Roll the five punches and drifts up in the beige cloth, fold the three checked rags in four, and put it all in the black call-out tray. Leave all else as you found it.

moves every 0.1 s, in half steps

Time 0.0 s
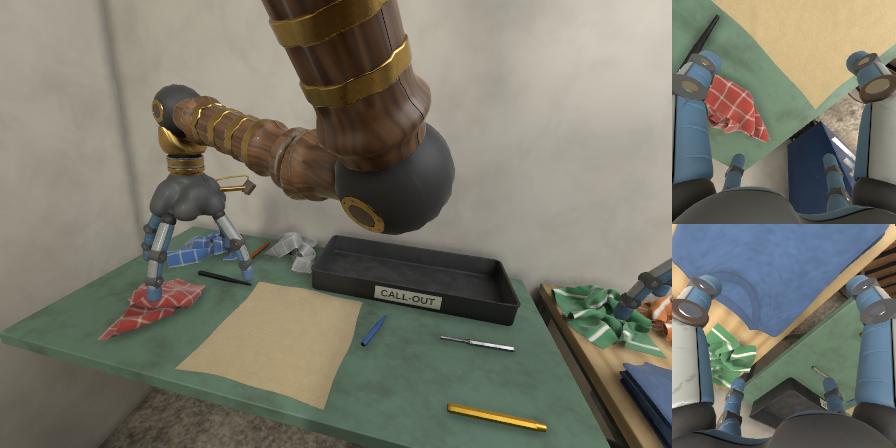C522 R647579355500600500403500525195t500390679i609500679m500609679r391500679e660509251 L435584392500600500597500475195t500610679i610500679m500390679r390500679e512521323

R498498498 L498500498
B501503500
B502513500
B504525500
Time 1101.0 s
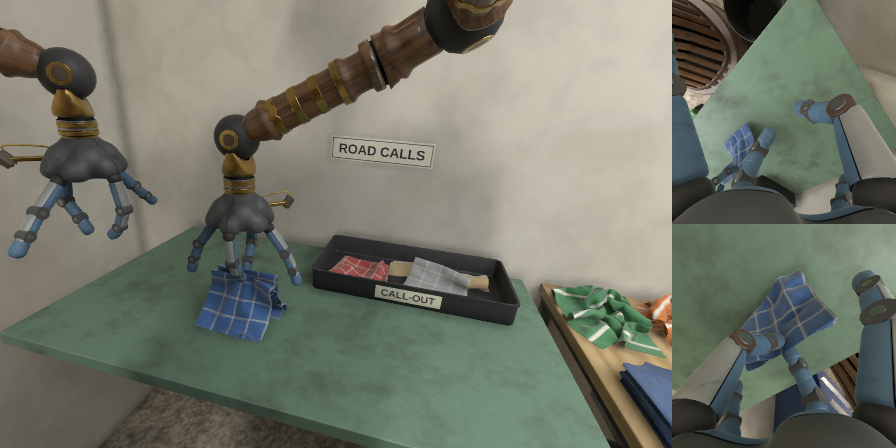C522 R454595404500600499486499401002t500488678i616500677m499509678r385500677e542473382 L384573401500600500402500522039t500530679i646500658m500471679r354500657e300463353

R504474500
R504474500500502500500
R504474500e500482502
R504474502
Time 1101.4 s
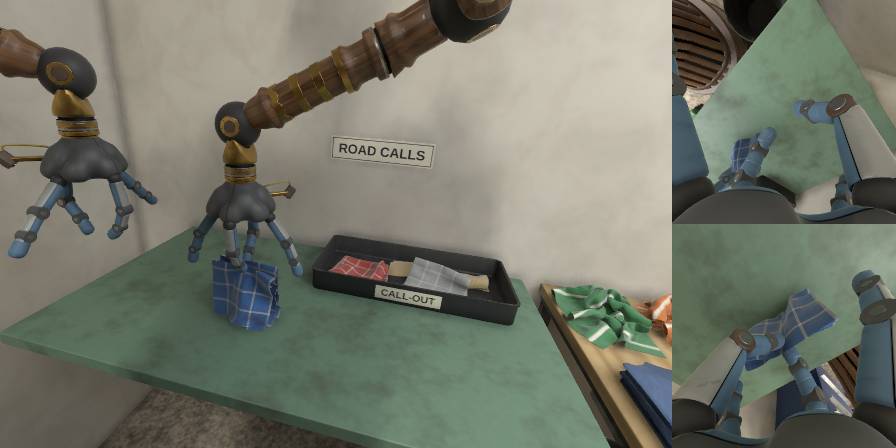C522 R454590404500600499486499401002t500488678i616500677m499509678r385500677e544470382 L384573401500600500402500522039t500530679i646500658m500471679r354500657e300463353

R504472502
R506474502500502500500
R510476503
R514476501500504500500
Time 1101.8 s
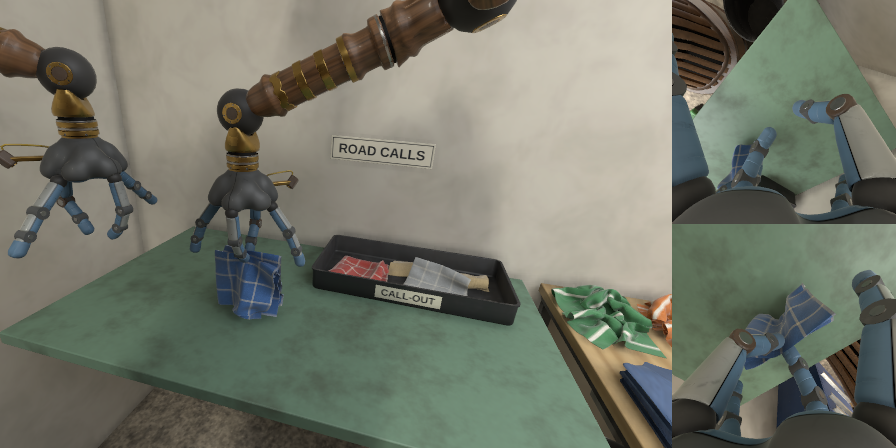C522 R456584406500600499484499401002t500488678i616500677m499509678r385500677e546466382 L384573401500600500402500522039t500530679i646500658m500471679r354500657e300463353

R516478501
R518480503500502500500
R520482503500502500500
R520484503e512486497
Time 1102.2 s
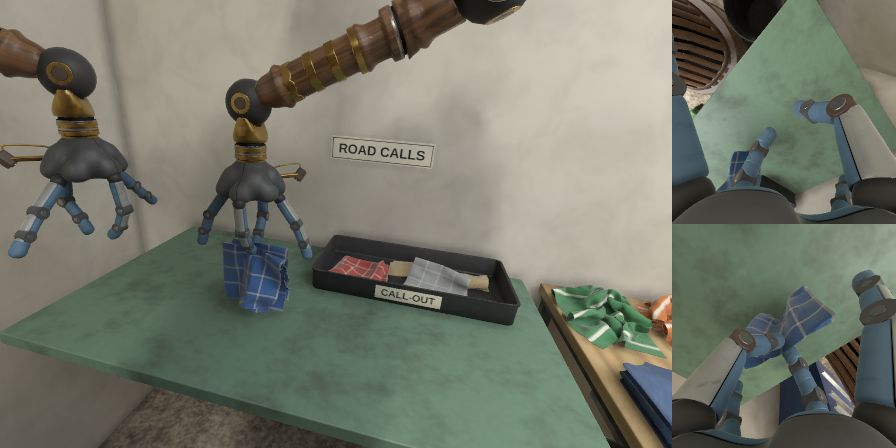C522 R459580406500600499482499402002t500488678i616500677m500509678r385500677e550464381 L384573401500600500402500522039t500530679i646500658m500471679r354500657e300463353

R522484503500502500500
R524484503500504500500
R524486501
R520488501
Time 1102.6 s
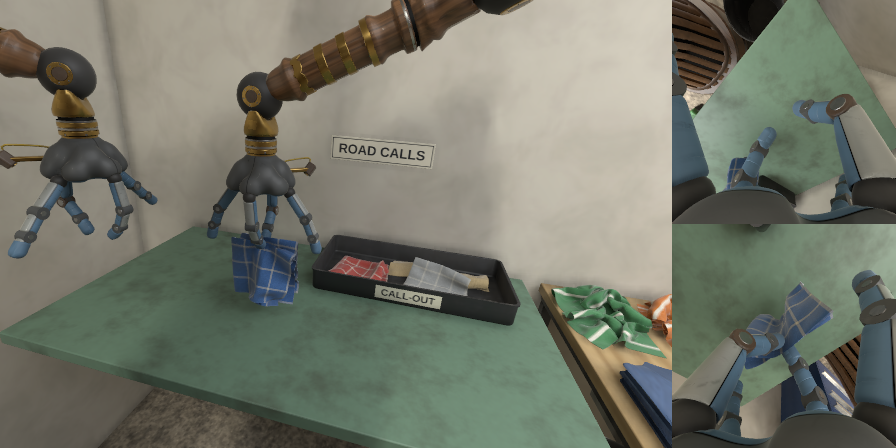C522 R464577408499600499480499402002t500488678i616500677m500509678r385500677e554461380 L384573401500600500402500522039t500530679i646500658m500471679r354500657e300463353

R516492501
R510494499500502498500
hold
R500498498500500500500
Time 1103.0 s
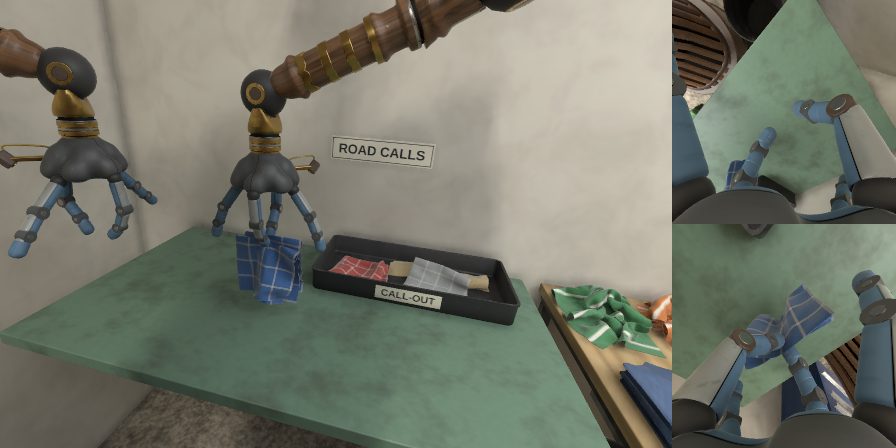C522 R466576408500600499480499402002t500488678i616500677m500509678r385500677e555460379 L384573401500600500402500522039t500530679i646500658m500471679r354500657e300463353

hold
hold
hold
hold
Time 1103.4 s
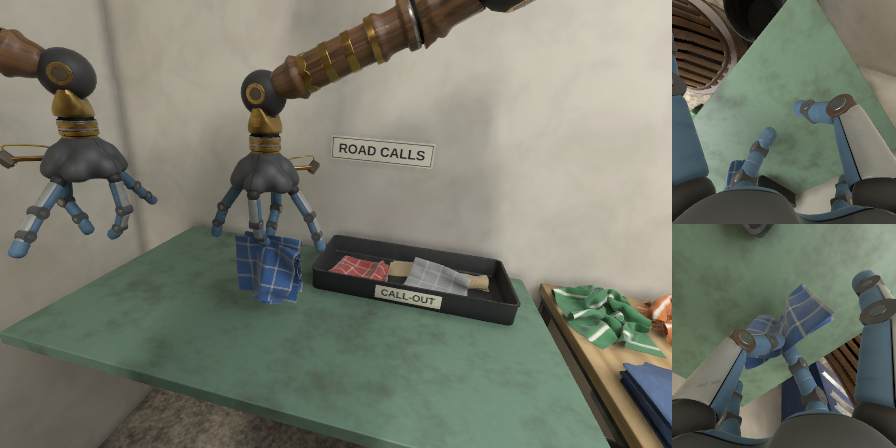C522 R466576408500600499480499402002t500488678i616500677m500509678r385500677e555460379 L384573401500600500402500522039t500530679i646500658m500471679r354500657e300463353

hold
hold
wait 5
R508498496
R516498497
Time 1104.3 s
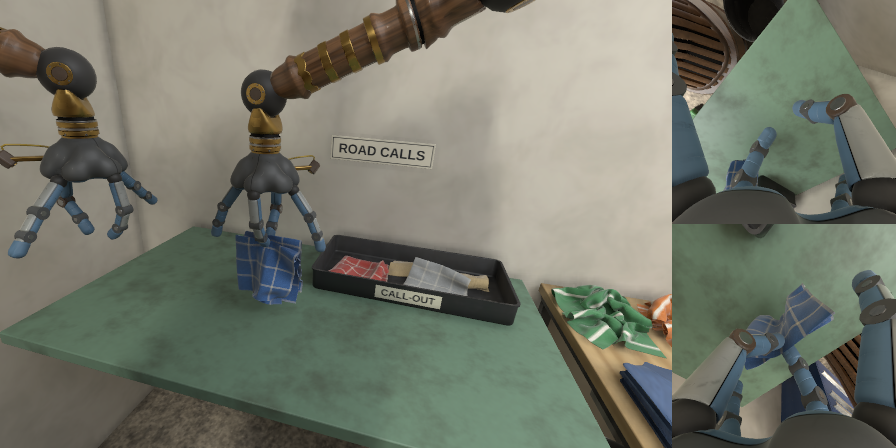C522 R466576408500600499480499402002t500488678i616500677m500509678r385500677e556460379 L384573401500600500402500522039t500530679i646500658m500471679r354500657e300463353

R524500495
R530500496502502500500e518494493
R532498496e523492491
R532498498e521496491
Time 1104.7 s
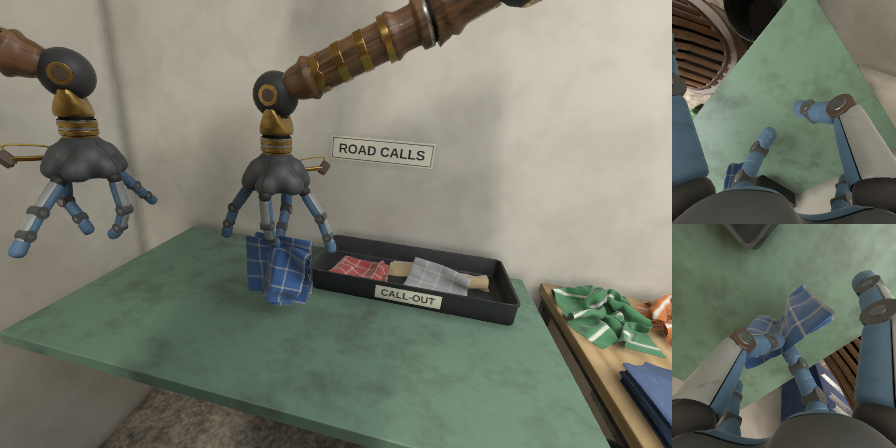C522 R471576408500600500479500402002t500488678i616500677m500509678r385500677e560458377 L384573401500600500402500522039t500530679i646500658m500471679r354500657e300462353

R532502498
R532500498
R532498498500502500500
R532502496
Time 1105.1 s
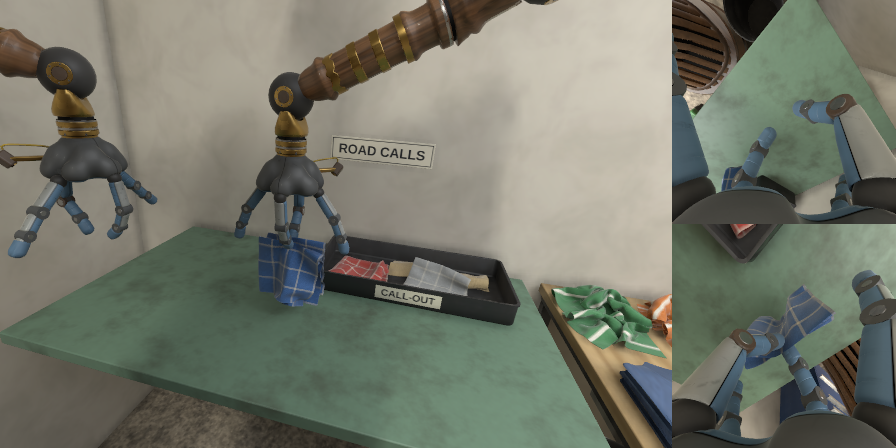C522 R478577408500600500479500402002t500488678i616500677m500509678r385500677e566458375 L384573401500600500402500522039t500530679i646500658m500471679r354500657e300463353

R534502498500502500500
R534502500e519498491
R532502500e517498491
R532502502e517498491
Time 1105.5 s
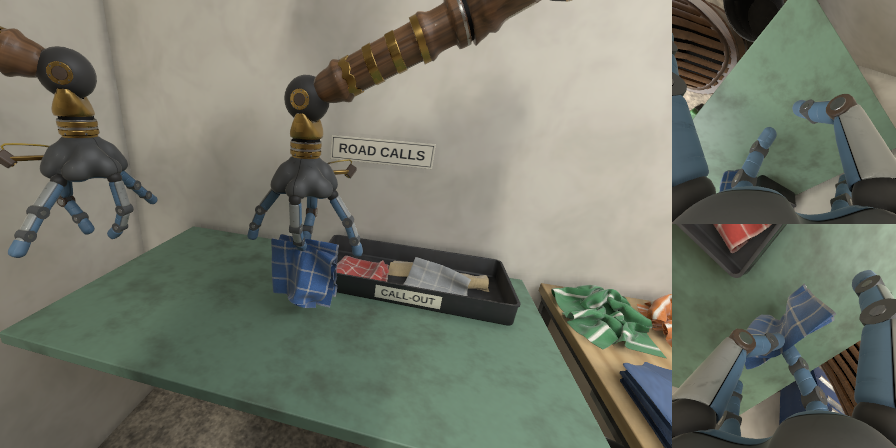C522 R486577408500600500478500403002t500488678i616500677m500509678r385500677e571457372 L384573401500600500402500522039t500530679i646500658m500471679r354500657e300463353

R532502502500502500500
R532500504
R532504502
R532504502498502500500
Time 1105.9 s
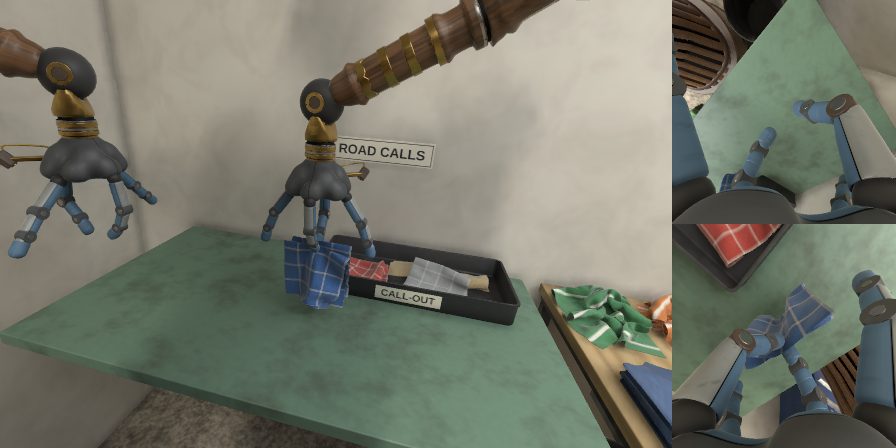C522 R493578409500600500477500403002t500488678i616500677m500509678r385500677e575457370 L384573401500600500402500522039t500530679i646500658m500471679r354500657e300463353

R532506504
R530506506
R530506504e515502491
R530508506498500502500e508504494
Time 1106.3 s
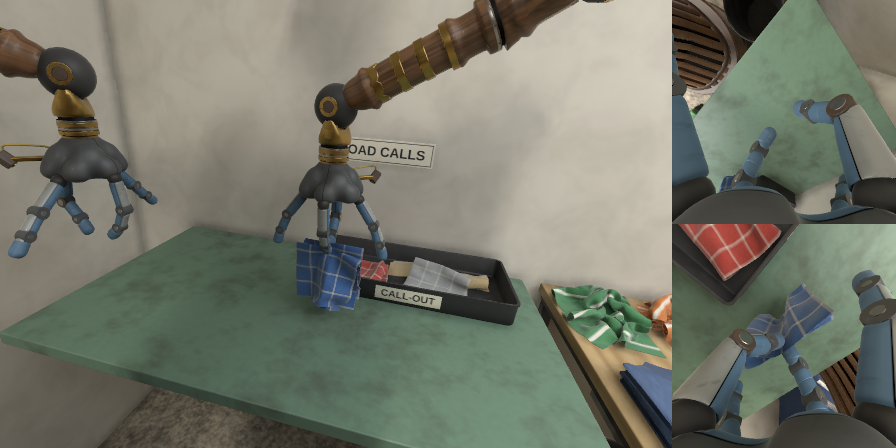C522 R498580411500600499476499403002t500488678i616500677m500509678r385500677e579458367 L384573401500600500402500522039t500530679i646500658m500471679r354500657e300463353

R530508508
R527510512498502500500
R523514513
R519514517
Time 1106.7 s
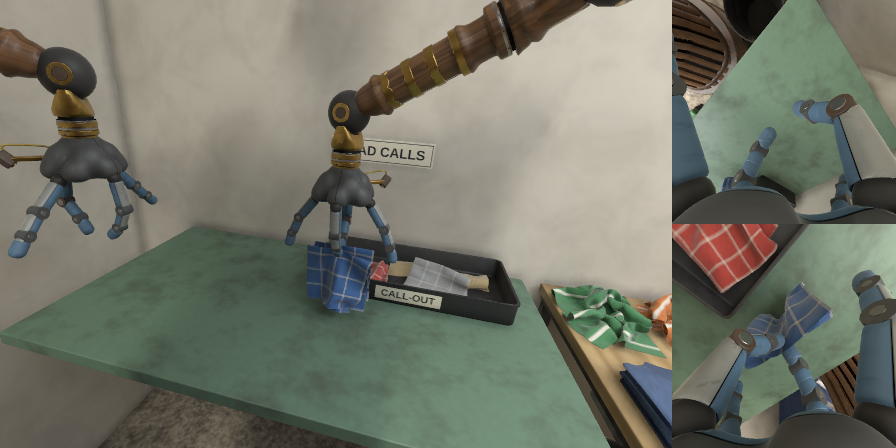C522 R505583414499600497475497403002t500488678i616500677m500509678r385500677e581460366 L384573401500600500402500522039t500530679i646500658m500471679r354500657e300463353

R515516519498500500500
R513516519
R513518519498500502500
R511518519
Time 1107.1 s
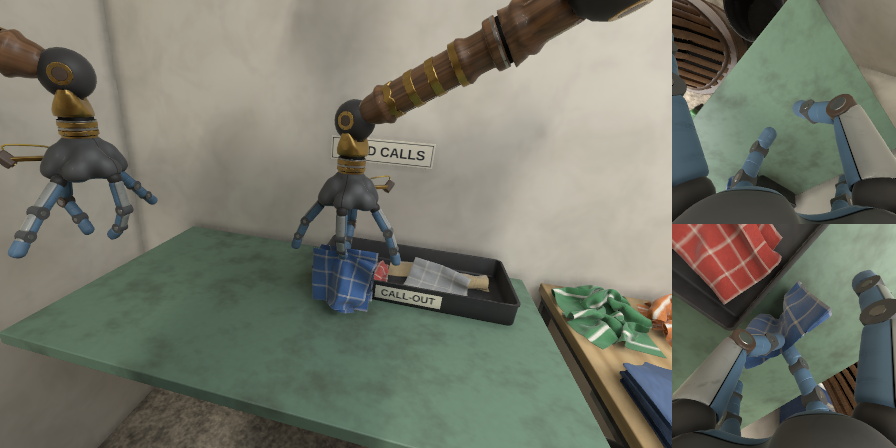C522 R508586418499600495475495403002t500488678i616500677m500509678r385500677e581464366 L384573401500600500402500522039t500530679i646500658m500471679r354500657e300463353

R511518521e488518507
R509516521500500500500e481516511
R507518520498500500500e483524509
R507520520e483526509
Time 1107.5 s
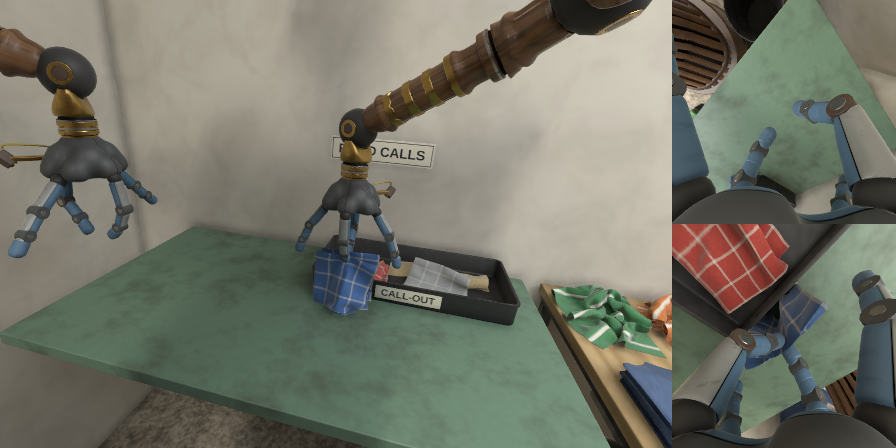C522 R510591423498600493475493403002t500488678i616500677m500509678r385500677e578468368 L384573401500600500402500522039t500530679i646500658m500471679r354500657e300463353

R509518523500500500500e483522509
R509514523500500502500e483522509
R507518520498500502500e481526509
R507516522
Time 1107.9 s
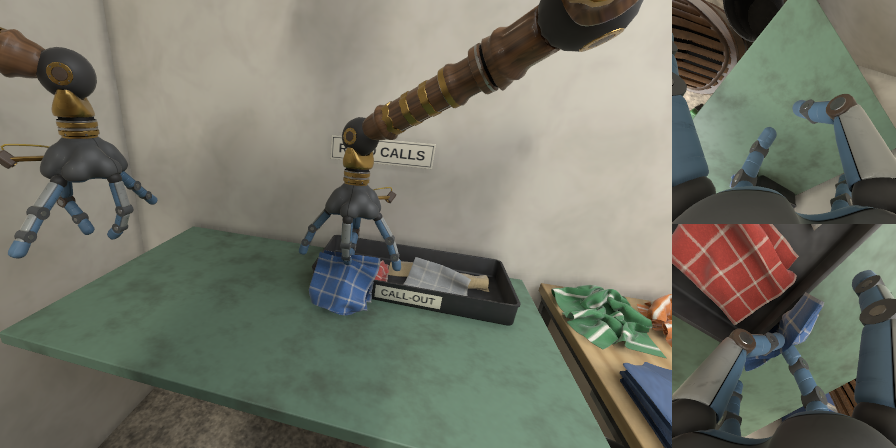C522 R511596429497600492476491403001t500488678i616500677m500509678r385500677e576473369 L384573401500600500402500522039t500530679i646500658m500471679r354500657e300463353

R507516522500500500500
R509516523498500500500
R509514523
R509510525
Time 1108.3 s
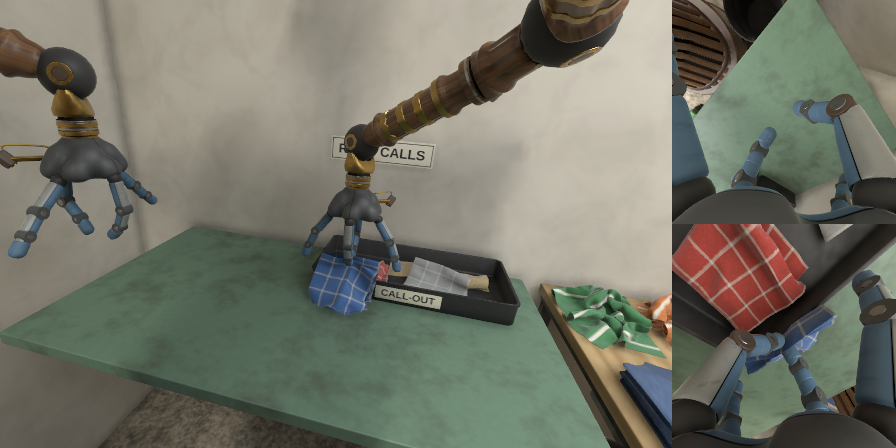C522 R513599434497599490476490404002t500488678i616500677m500509678r385500677e572477370 L384573401500600500402500522039t500530679i646500658m500471679r354500657e300463353

R509510525
R509510527e473516511
R509508527e471514512
R509508527
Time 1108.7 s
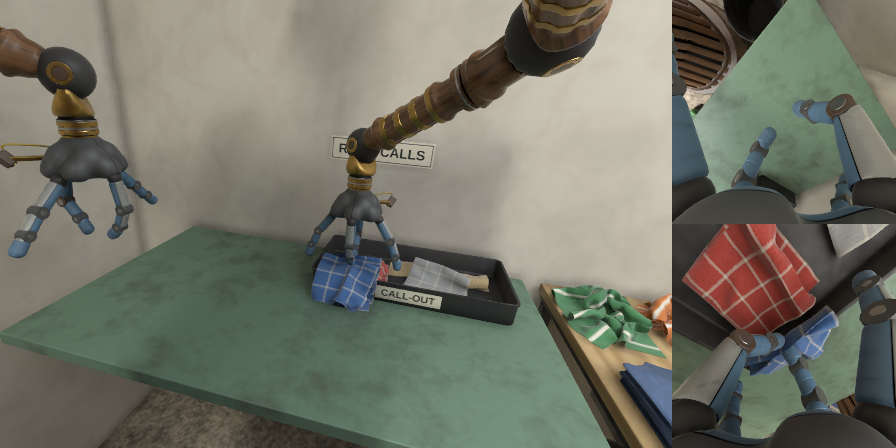C522 R514602441497599490476490404002t500488678i616500677m500509678r385500677e568480372 L384573401500600500402500522039t500530679i646500658m500471679r354500657e300463353

R509508525
R507506526504500500500
R509504527506500498500
R509504525506500498500
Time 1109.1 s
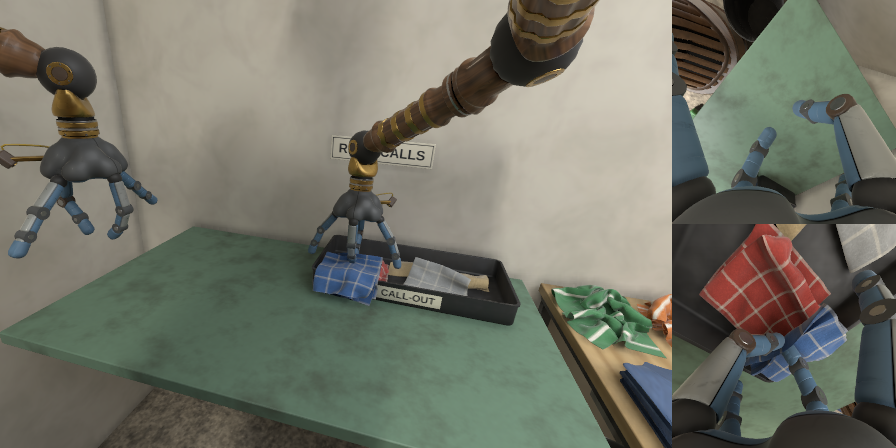C522 R516604447498600492476491403002t500488678i616500677m500509678r385500677e564483373 L384573401500600500402500522039t500530679i646500658m500471679r354500657e300463353

R507502520
R505500512504500498500
R504498504
hold
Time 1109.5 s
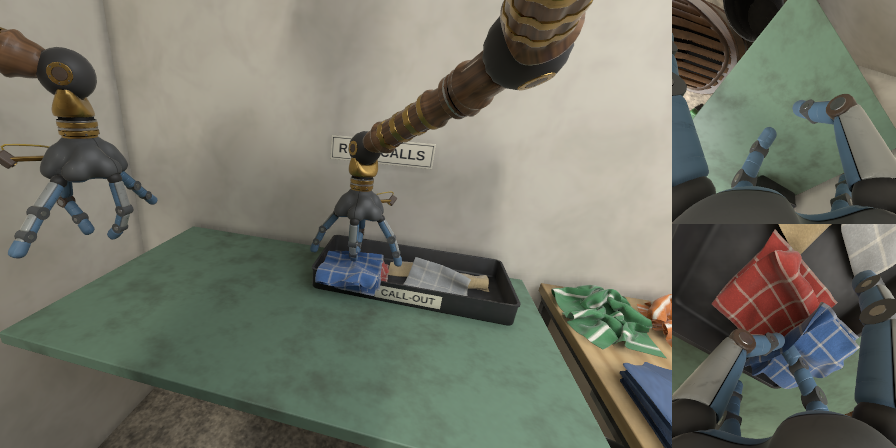C522 R517604451499600494475494403002t500488678i616500677m500509678r385500677e562484374 L384573401500600500402500522039t500530679i646500658m500471679r354500657e300463353

hold
hold
hold
hold
R500498498500500502500
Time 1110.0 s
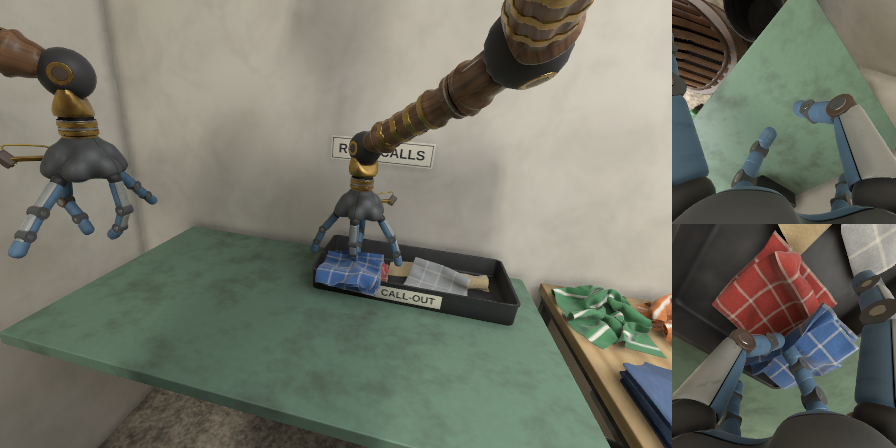C522 R517604451499600494475494403002t500488678i616500677m500509678r385500677e563484374 L384573401500600500402500522039t500530679i646500658m500471679r354500657e300463353

hold
hold
hold
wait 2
R502500500
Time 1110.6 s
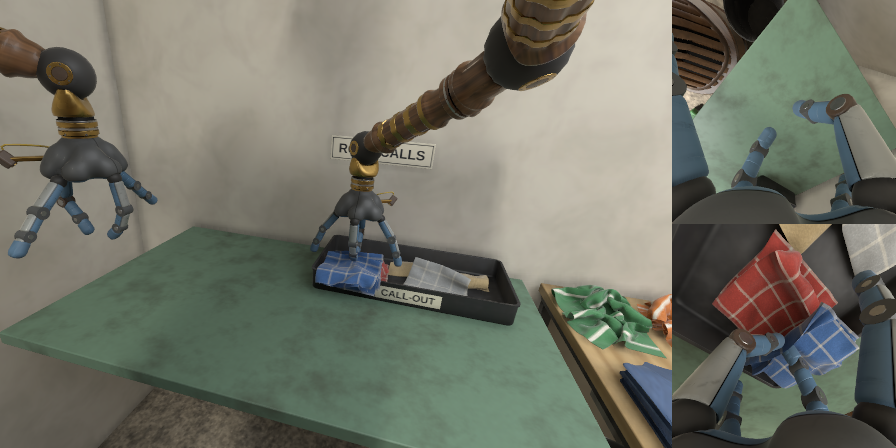C522 R517604451498600494475494403002t500488678i616500677m500509678r385500677e563485373 L384573401500600500402500522039t500530679i646500658m500471679r354500657e300463353

R502500504
R502502508e477504509
R503502512502500498500e478504507
R503502514504502498500e480510507
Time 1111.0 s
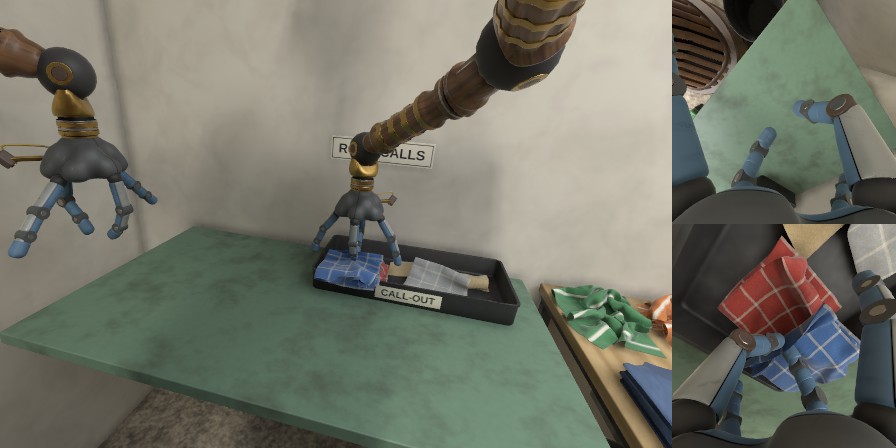C522 R517605453498600494475494403002t500488678i616500677m500509678r385500677e560485374 L384573401500600500402500522039t500530679i646500658m500471679r354500657e300463353

R503504512
R503504512504500500500
R505504512
R503504512504500498500
